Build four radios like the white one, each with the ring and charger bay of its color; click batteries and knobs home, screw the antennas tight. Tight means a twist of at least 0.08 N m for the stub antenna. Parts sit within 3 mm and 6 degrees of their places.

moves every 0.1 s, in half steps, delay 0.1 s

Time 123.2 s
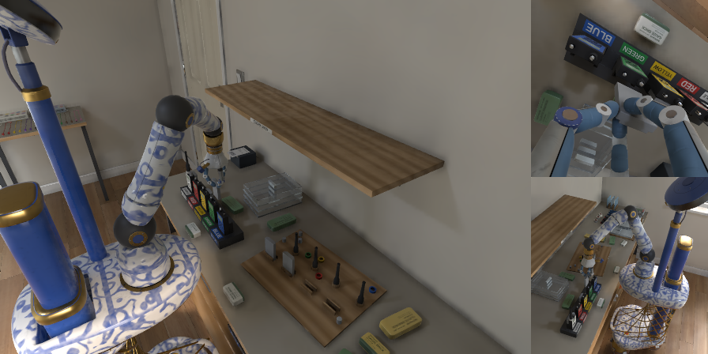C531 R446675529497600505449495586009t500491645i513507646m488507646e438574454

Rt500515491i471489480
R500500500
R500500500
R500502500
R500506497
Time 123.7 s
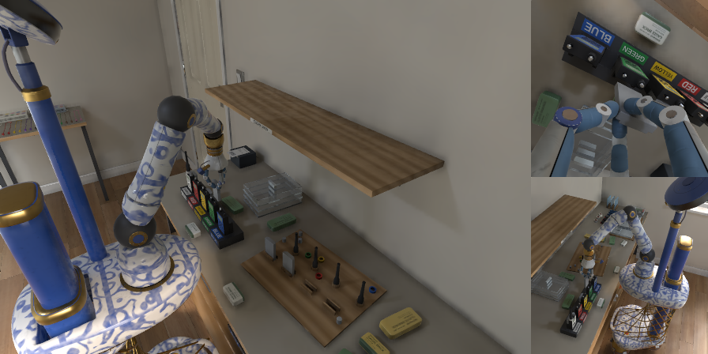C531 R446676529497600505449494586009t500491645i513507646m488507646e439574455

R502516496
R502524496
R499530498
R498532501
R499530498
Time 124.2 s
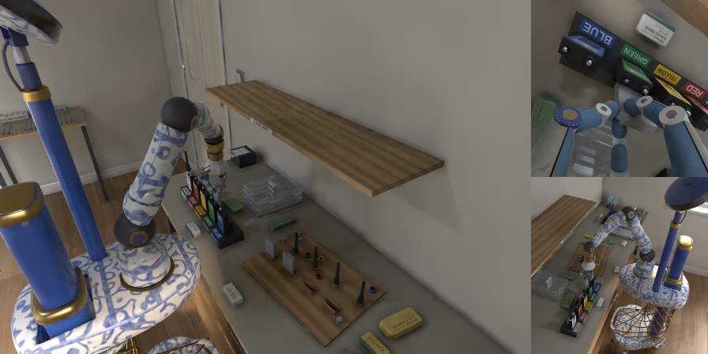C531 R446681528497600505449494586009t500491645i513507646m488507646e440576456

R499526498
R499516498
hold
hold
hold
R499502498t500514492m529489480
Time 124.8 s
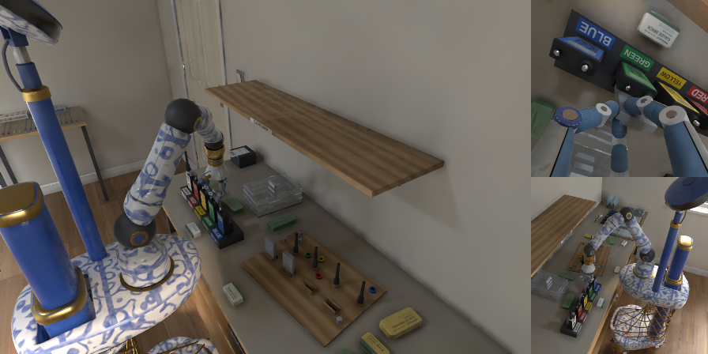C531 R446686528497600505449494586009t500491645i513507646m488507646e442578458

R499504498
R499508498
R500510500
R500510500
R500510500
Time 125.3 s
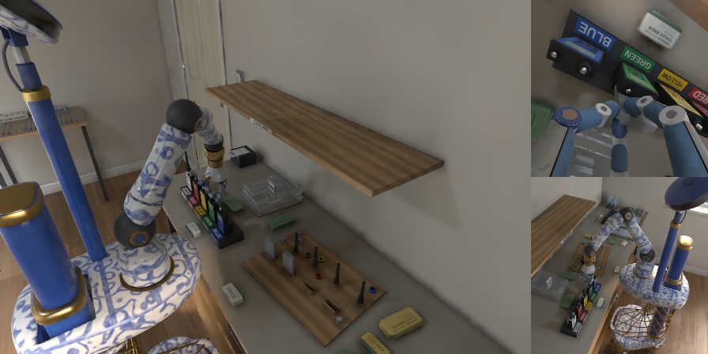C531 R446688528497600505449494586009t500491645i513507646m488507646e443578459

R500510500
R500512500
R500512500
R499510498
R500508500
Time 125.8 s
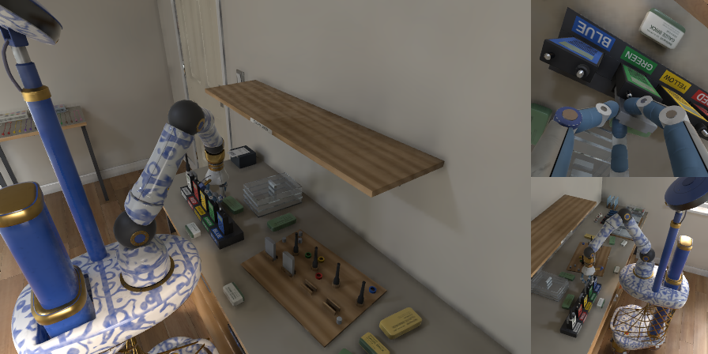C531 R446691528497600505449494586009t500491645i513507646m488507646e444579460

R502508499
R502506499
Rt500513493i471490480m529490481
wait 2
R500502500500502500500t500507497i484494492m516494492
Rt500500499i500499500m501500500
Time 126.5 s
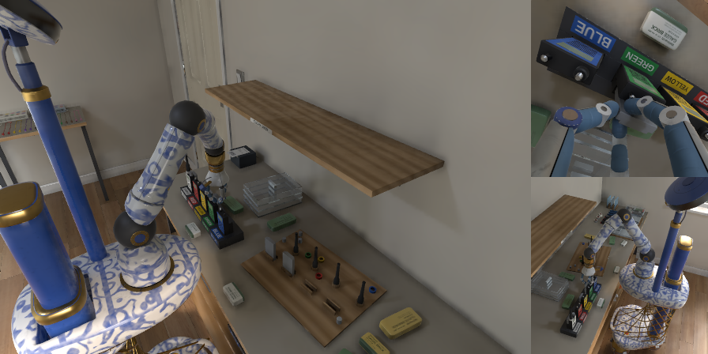C531 R446693528497600505449494586009t500491645i513507646m488507646e444580461

Rt500499500i501500500m499500500
R500500500500498500500t500499500i501501500m499501500
R500500500500500500500t500498500i501501500m499501499
Rt500497500i502501500m499501499
R500492500t500492500i505503500m496503499
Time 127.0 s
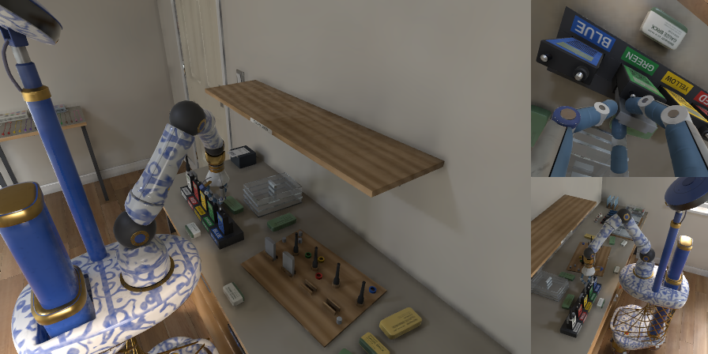C531 R446693528497600505449494586014t500489646i514508646m485508647e444580461

R500482500500498500500t500493501i506504501m496503500
R500474500i506504500m497502500
R500472500t500497500i502501500m500500501
R499480498t500498500i499499500m501500500
hold
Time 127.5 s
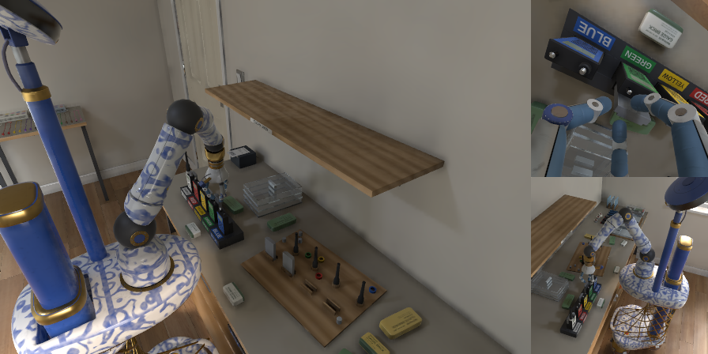C531 R446688528497600505449494586027t500481646i520512646m481511646e443578459

Ri498499500
hold
R500500503500502500500t500502500i498499500m502499500
R499500506499516498500t500504500i496498500m504498500
R497500510496532498500i496498500
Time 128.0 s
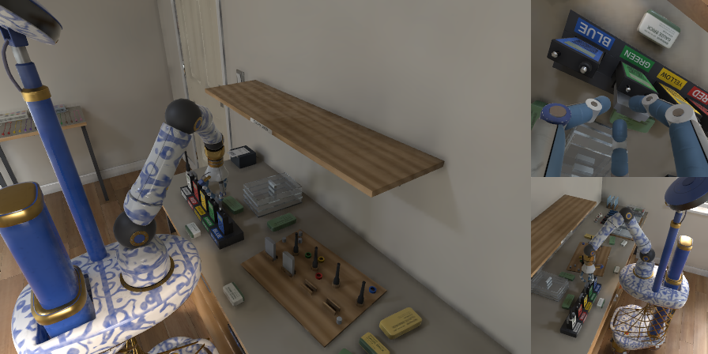C531 R446687528497600505450494587024t500480646i518510647m483510646e442578459

R494498515494548499500t500504500i496497500m504497500
R495500519494558499500t500504500i496497500m504497500
R495500519494558499500t500504500i496497500m504497500
R496500514496548498500t500504500i495498500m504498500
R498502507498528497500t500504500i495498500m504498500
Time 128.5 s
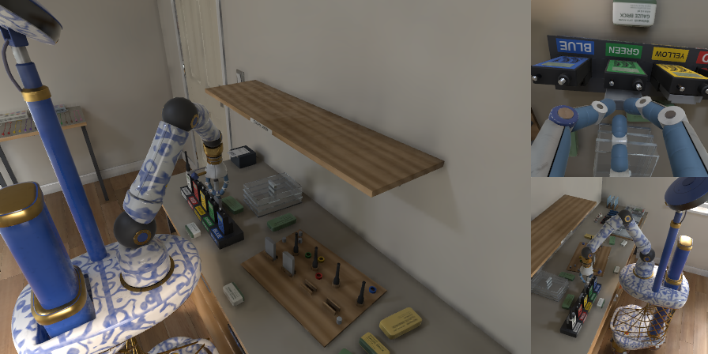C531 R445687532499600501493499600011t500487646i512506647m489506647e439579464

R500506503499510498500t500504500i495498500m504498500
R500510500t500504501i495497500m504497500
R500514500t500504501i495497500m505497500
R500518500t500505500i497498500
R500522500t500510494i488493492m513493492
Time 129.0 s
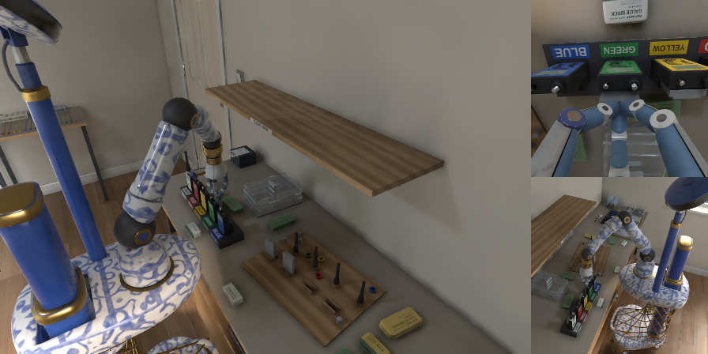C531 R445689533500600500501500600000t500491648i506504648m493504648e438579467

R500524497t500528481i467481470m534481470
R502528499t500539465i456475444m544475443
R502526499t500541460i455474436m545474435
R502524499m545474436
R500522497t500540462
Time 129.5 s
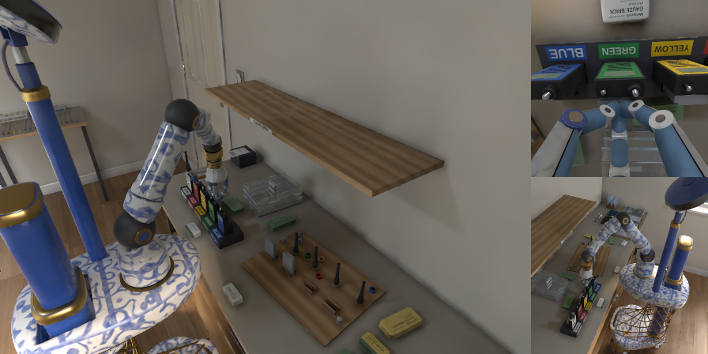C531 R445693533500600500501500600000t500495645i504503646m495503646e439581469

R502522499i456474437m544474437
R500522497
R502524499i456474438
hold
R503524498
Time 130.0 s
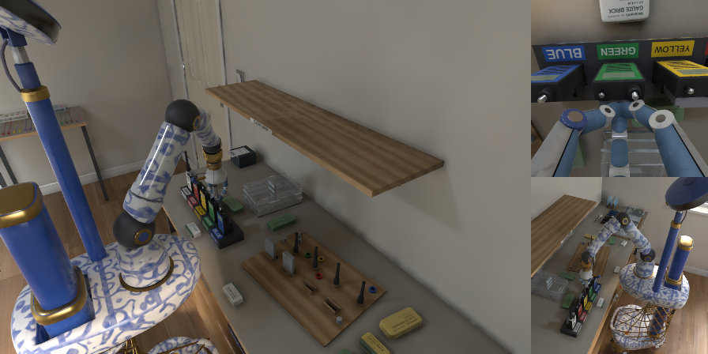C531 R444694533500600501501499600000t500495645i505503645m495503646e439582469

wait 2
R502510496t500536467i458476446m542476446
R502494496t500518485i474485475m526485475
R503474498t500493499i503501497m497501497
R503454498t500484502i514508501m486508501
R508450491500496500500t500485502
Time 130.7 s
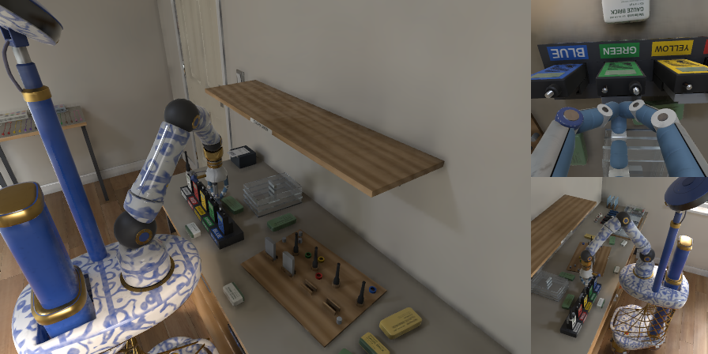C531 R445691533500600500501500600000t500491644i506503644m493503645e438581468

R519456479500494500500
R537466463500490500500
R553478445500486500500t500499500i502501500
R568490431500482500500
R577500420500478500500
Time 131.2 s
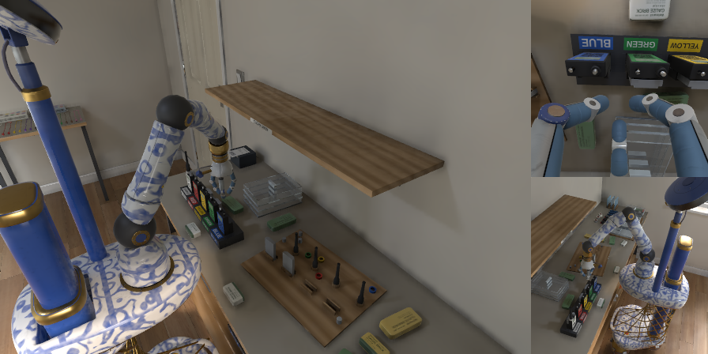C531 R454682523500600501493499600027t500478646i518511647m481511647e437575458

R580506418498478501500e524494450
R580512418497478500500e527498453
R580514418499478498500
R578514418499478498500
R579514419500478500500
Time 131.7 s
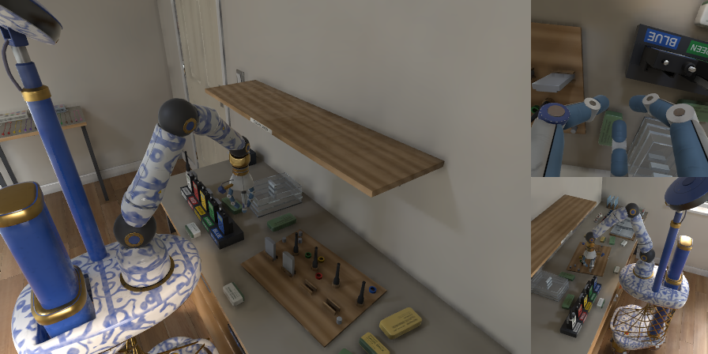C531 R475684502500600500473500596028t500478647i519511646m481511647e442573446

R579516419500478500500
R580516418499478498500
R580516418499478498500
R579518419499478498500
R579518419499478498500
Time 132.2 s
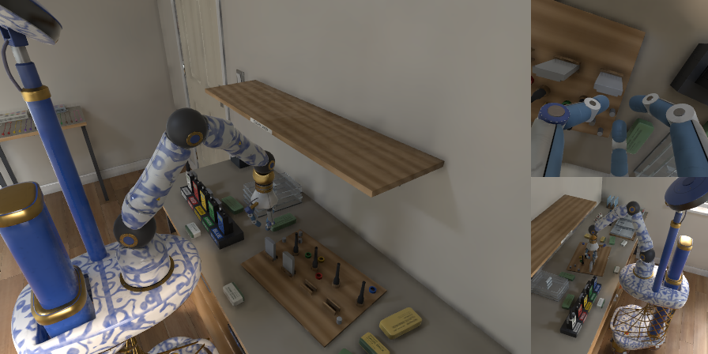C531 R496688481500600500454499589028t500478647i519511646m481511647e450576435

R577522420499478498500
R574528423499480498500
R564534433499482498500
R550536450499486498500
R530536471500492497500
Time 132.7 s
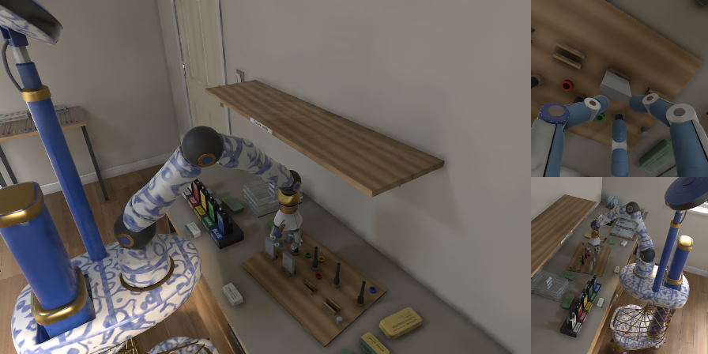C531 R514695461500600500439500579028t500478647i519511646m481511647e460584425

R514534486500496497500
R505520493
R502506499500500500500
hold
hold
R500512500t500499500i502501500m499501499
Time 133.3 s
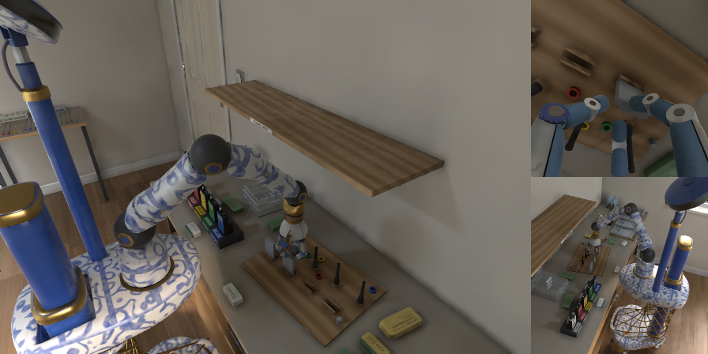C531 R517701458500600500436500577028t500478647i519511646m481511647e465588423

R500526500
R500532500m499501500
R500526500
R500516500
hold
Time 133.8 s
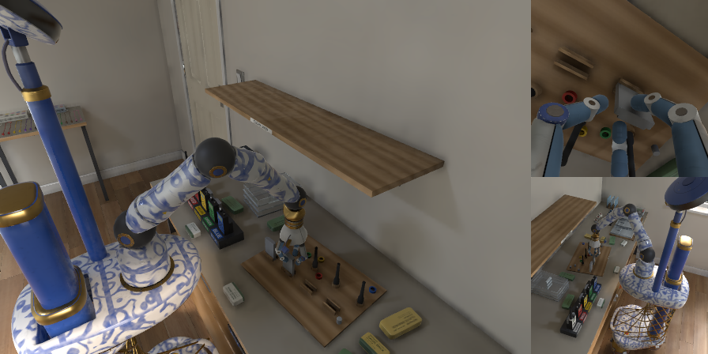C531 R518707458500600500436500577030t500477647i520512646m480512647e467591423

hold
hold
Rt500505500i496498500m505497500
hold
Rt500505500i496498500m505497500
Rt500505500i496498500m505497500
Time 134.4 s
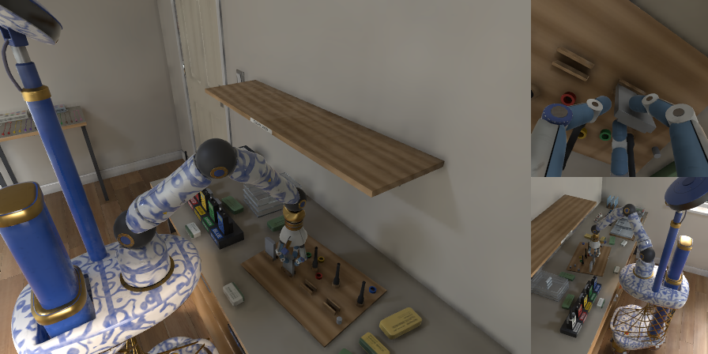C531 R518707458500600500436500577023t500481647i518510647m484510647e468591424

Rt500505500i496498500m505497500
Rt500505500i496497500m505497500
Rt500505500i500499500m501500499
Rt500505500
Rt500507496i489494494m512493493
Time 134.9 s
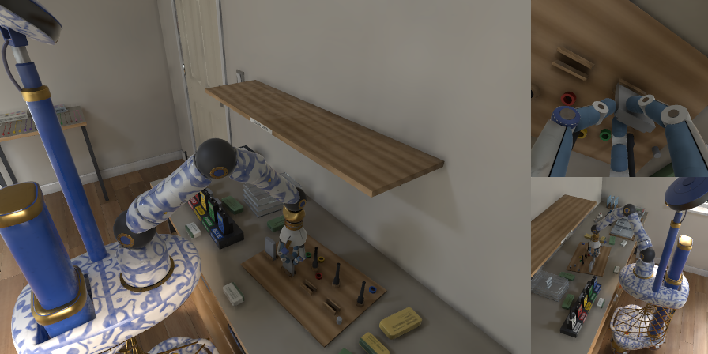C531 R518707458500600500436500577015t500487647i516509647m487508648e467591424

Rt500513492i478488487m522487487
Rt500518488i471485480m529483480
Ri472487481m527486481
R500490500i473488482
R500476500
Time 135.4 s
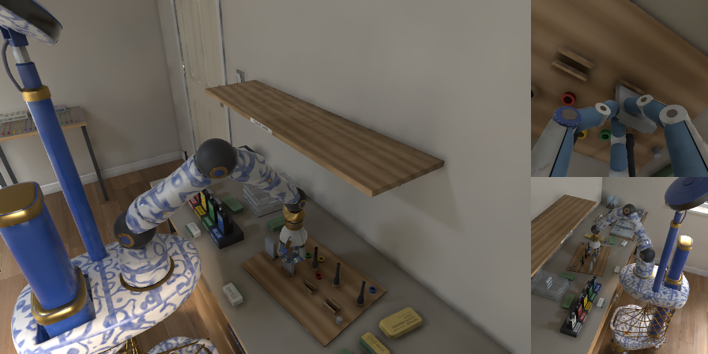C531 R518707458500600500436500577009t500490645i514506646m489505646e467591424

R497458500
R494440502
R486426511
R472414522
R456414535498502501500i472489482m527488482
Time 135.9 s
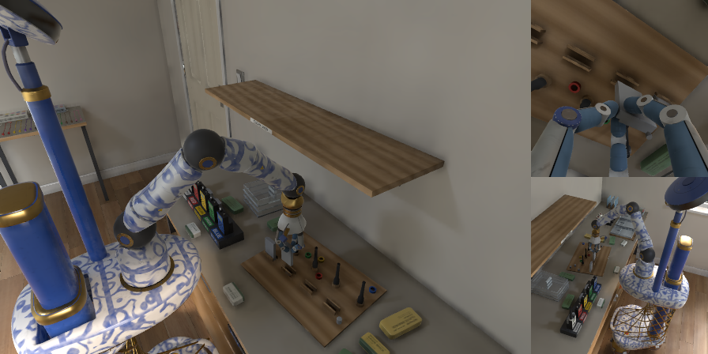C531 R515693460501600500436500577009t500490645i514506646m489505646e461585423

R442424546498504501500
R431438558501504502500
R422450565501506502500
R418458570502506503500
R416464575502506503500e455478521
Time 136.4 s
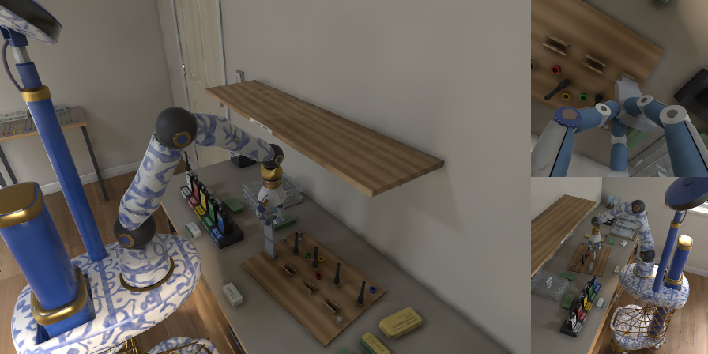C531 R498676474501600500439500580009t500491645i514507646m489505646e445573428

R415468576502508503500t500516490i472489481m528488481
R413470574502508503500
R413472577504506505500
R413474577504506505500
R418482573505506503500
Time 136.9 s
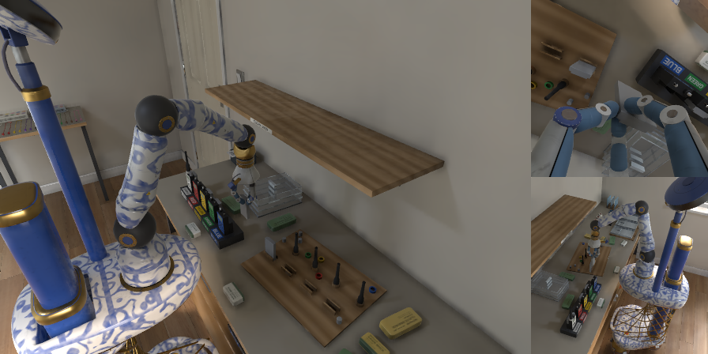C531 R476668493499600502444498583009t500491645i514507646m489505646e433568434

R424494568505506503500
R435510557502506503500
R456526541502504503500i471489481m528489481
R473536524
R487540510
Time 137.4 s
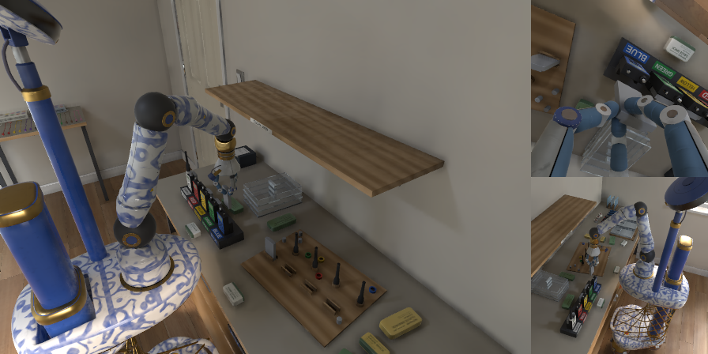C531 R459670508497600504448495586009t500491645i514507646m489506646e431568440

R495530504
R498516501
hold
Rt500515491m529489480
hold
R502502499503498500500
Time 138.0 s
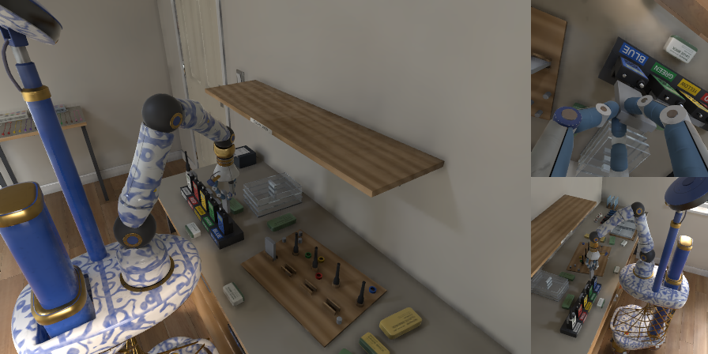C531 R458675509497600505448494585009t500491645i514507646m489506646e435569442

R504506499504494499500
R503514498504494499500
R502524499
R499530498
R499534498t500514492i471490481
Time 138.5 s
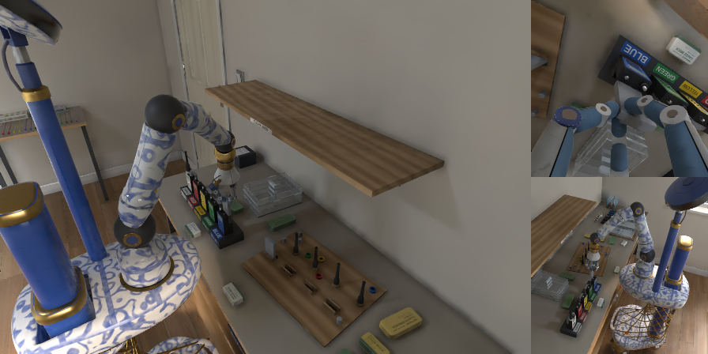C531 R459680509497600507446492584009t500491645i514507646m489506646e436570442

R499530498
R497526500
R499516498
R499506498
hold
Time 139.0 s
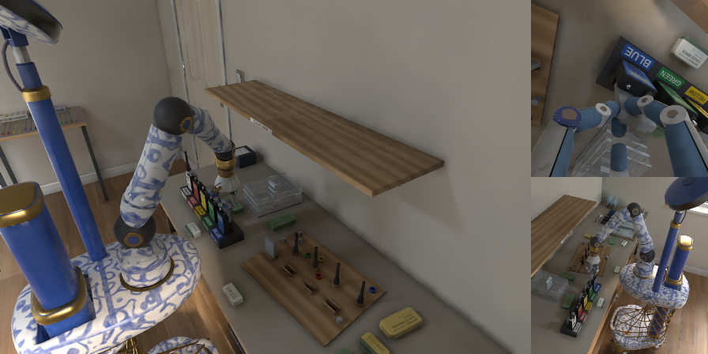C531 R458686508497600507446492584009t500491645i514507646m489506646e440572444

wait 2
R500502500
R500506500
R500508500t500513492i470490480m529490480
R500510500
R500510500
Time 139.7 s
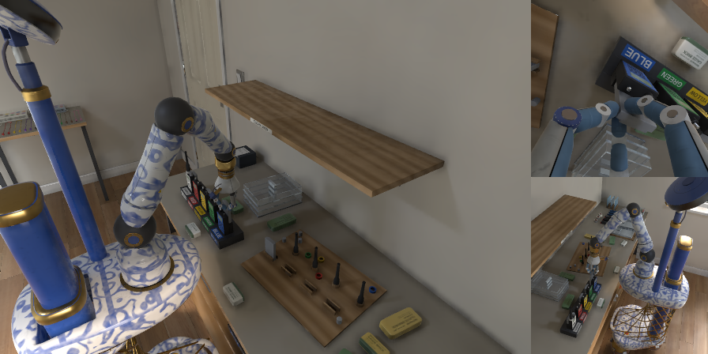C531 R458688508497600507446492584009t500491645i513507646m489506646e440572445

R500510500
R500510500
R499512498
R499512498
R500510500t500512493i470491480
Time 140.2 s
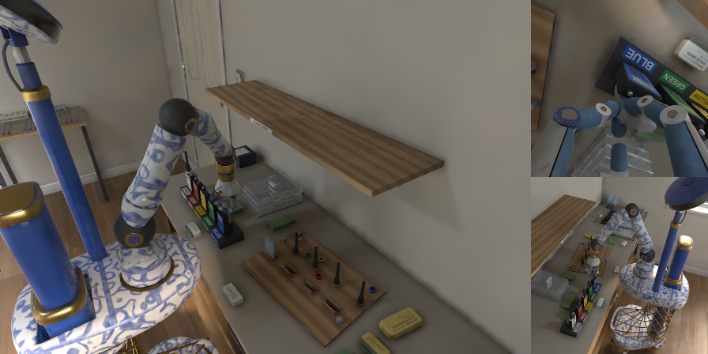C531 R458691508497600507446492584009t500491645i513507646m489506646e442574446

R500510500
R500508500
hold
R500502500m530491480
hold
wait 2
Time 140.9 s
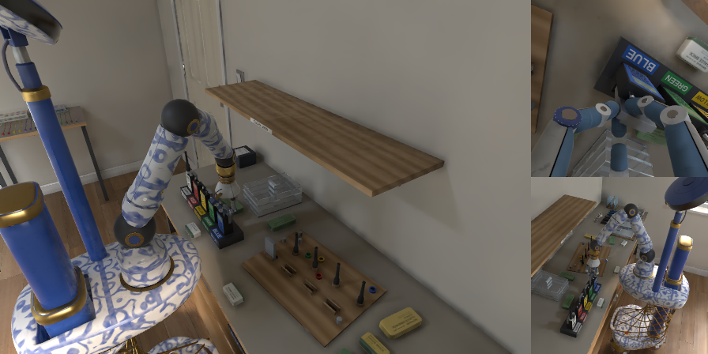C531 R458693508497600507446492584009t500491645i513508646m489506646e443574447

Rt500506497i484494492m516494492
Rt500499500i499500500m501500500
Ri501500500m499500500
Rt500499500i501501500m499501500
Rt500498499i502501499m499501499
Rt500497500i502502500m499502499
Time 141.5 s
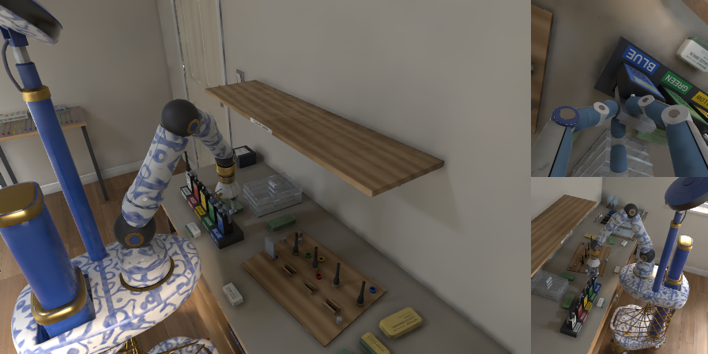C531 R458693508497600507446492584013t500489645i515508646m486506647e443574447

R500492500t500493500i505503500m496504499
R500482500t500493502i506504501m496505500
R500472500i506503501m497503500
R500470500t500497501i501501501
R500480500i498499500
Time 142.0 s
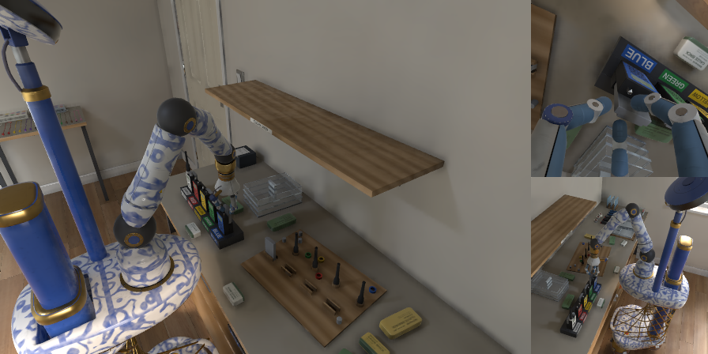C531 R458689508497600507446492584027t500481646i521512646m482511646e442573446

Ri497498500
R500498500m500499500
hold
R500500500500502500500t500502500i498499500m502499500
R498500504498514501500t500504500i496498500m504498500
R497500510496532501500t500504500i496498500
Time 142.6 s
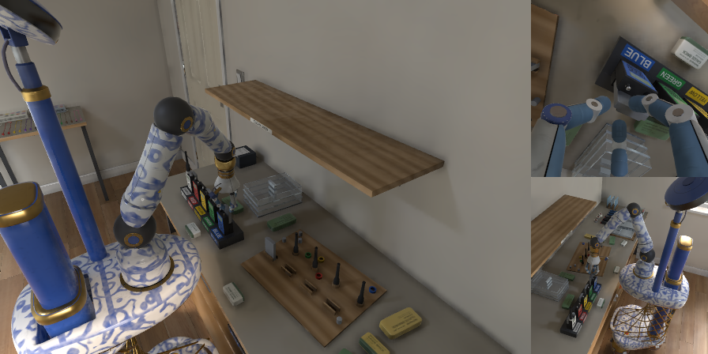C531 R458687508497600507446492584025t500480646i518510647m482510646e440572445

R494500515493552501500t500504500i496498500m504498500
R494500518492564499500t500504500i496497500m504498500
R492498516492562499500t500504500i496497500m504498500
R494500515493550498500t500504500i496497500m504498500
R496502508494528499500t500504500i495498500m504498500e503506513
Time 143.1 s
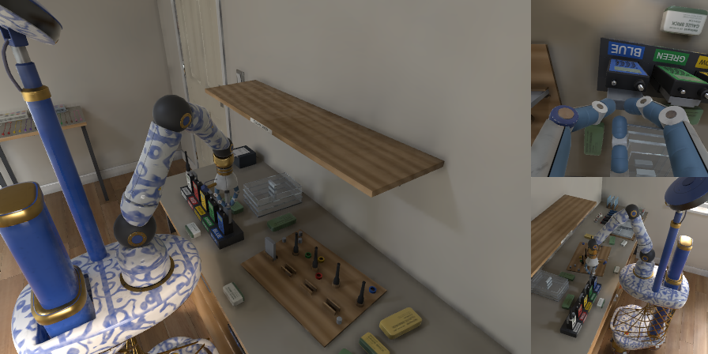C531 R457687512499600502488498599012t500487646i512507647m488507646e438573451

R500506503497510500500t500504500i495498500m504497500
R502510499500502500500t500504500i495497500m504497500
R499514498t500504500i495497500m504497500
R499518498t500505500m505498500
R500522500t500517490i479488484m522488484
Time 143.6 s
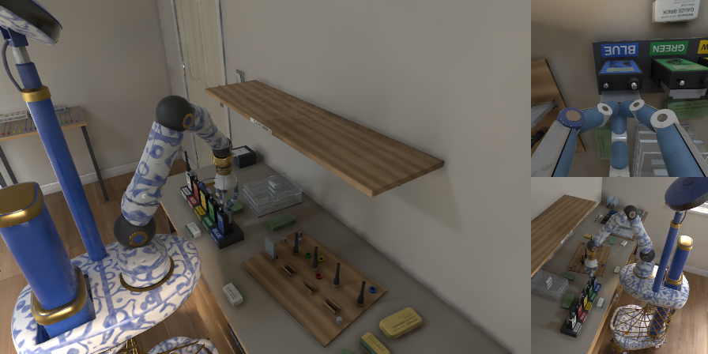C531 R457689513500600500501500600000t500492647i506503647m492504647e438574453

R500522500t500533474i462478459m539478459
R500526500t500542458i455474434m545474434
R503528500t500541461i456474437m544475437
R502524499
R502522499i456474438m544475438
